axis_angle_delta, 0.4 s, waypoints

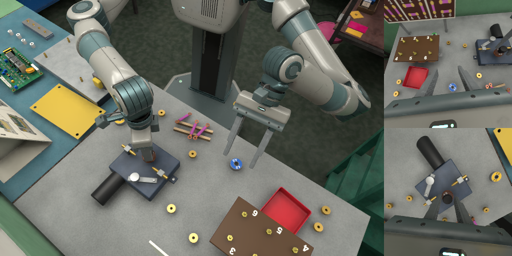R 686 107 91, 0 0 -100, -81 -59 0, 40. L 613 362 160, 56 -2 -83, -4 -100 0, 64. Base. Camera 956 373 797, -48 -22 -85, -45 89 3

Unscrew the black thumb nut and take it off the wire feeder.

right position: 0.0 0.1 -0.1; rotation: 0.00 0.00 -1.00 57.6
left position: 0.0 0.0 0.0; rotation: -0.31 -0.77 -0.56 0.1
base: 0.0 0.0 0.0
